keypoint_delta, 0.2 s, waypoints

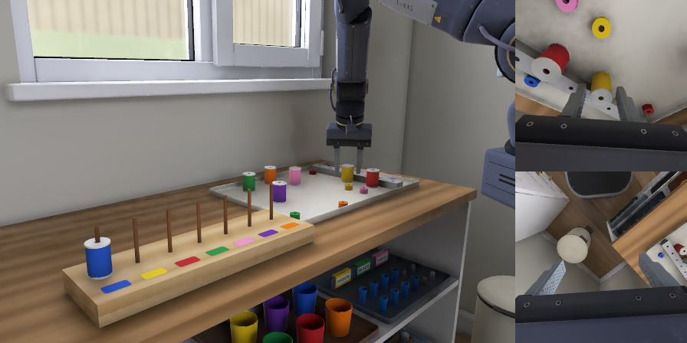R 602 -2 954, 0 100 0, -100 0 -8, 110. L 240 247 1085, 7 97 25, -97 0 25, 44. Base. Camera 289, 0 23 97, 100 0 0

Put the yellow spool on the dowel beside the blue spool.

R500500500500500500500500500 L500501500512500497487500503 B500500500
